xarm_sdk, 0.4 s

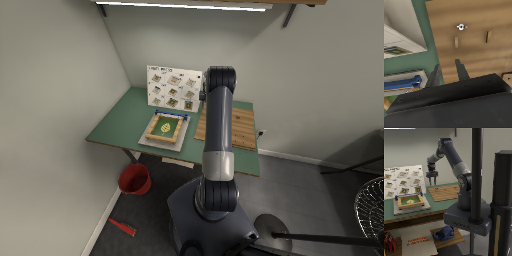R 583 -274 100, 0 0 -100, -53 -85 0, 37. Base. Camera 9 119 729, 56 -27 -79, -44 -90 0
arm.set_servo_cartesian([582.9, -274.3, 100.3, -180.0, 0.3, -31.7])
arm.set_gripper_position(287)
base.move(0.0, 0.0, 0.0)

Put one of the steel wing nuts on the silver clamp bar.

arm.set_servo_cartesian([591.0, -333.7, 100.3, -179.9, 0.2, -51.9])
arm.set_gripper_position(341)
base.move(0.2, 0.0, 0.0)
